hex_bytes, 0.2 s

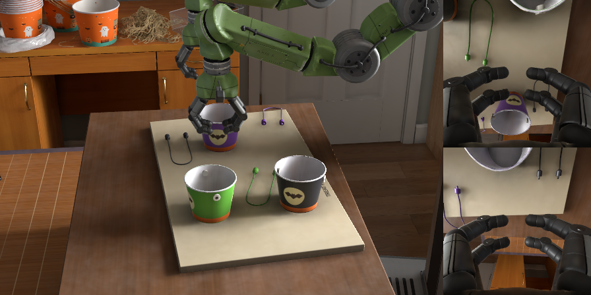R -63 774 1779, 1 100 -5, -99 0 -17, 22, tips 18 -19 131, 18 19 130, -18 19 130, -18 -19 130. L -20 782 1487, -1 100 -1, -100 -1 -6, 22, tips 19 19 130, 18 -19 131, -18 -19 131, -18 19 131. Base. Camera 924, -1 49 87, 100 1 0

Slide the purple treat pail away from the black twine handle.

8027FD7EC800800800D468008008008008008008008008008008008005FF72F80B7FD7F58DDD29800800800800800800800800800800800800800800800
